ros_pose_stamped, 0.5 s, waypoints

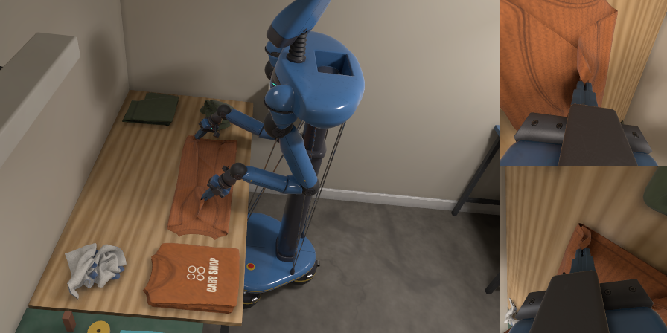R 446 -257 50, 59 -1 -80, -67 -56 -49, 2. L 351 222 80, 62 1 -79, 78 -16 61, 3. Base. Camera 233 1571 1479, -4 -75 -66, -99 -4 10
right_pose: {position: {x: 0.4458, y: -0.2570, z: 0.0497}, orientation: {x: -0.839, y: 0.446, z: -0.278, w: 0.142}}
right_gripper: {position: 0.0019}
left_pose: {position: {x: 0.3508, y: 0.2218, z: 0.0797}, orientation: {x: 0.720, y: 0.612, z: 0.251, w: 0.209}}
left_gripper: {position: 0.0034}
base: {forward: 0.0000, left: 0.0000, turn_left: 0.000}

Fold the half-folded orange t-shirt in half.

right_pose: {position: {x: 0.4362, y: -0.2573, z: 0.0333}, orientation: {x: -0.868, y: 0.357, z: -0.318, w: 0.130}}
right_gripper: {position: 0.0000}
left_pose: {position: {x: 0.3266, y: 0.2220, z: 0.0367}, orientation: {x: 0.738, y: 0.591, z: 0.255, w: 0.203}}
left_gripper: {position: 0.0006}
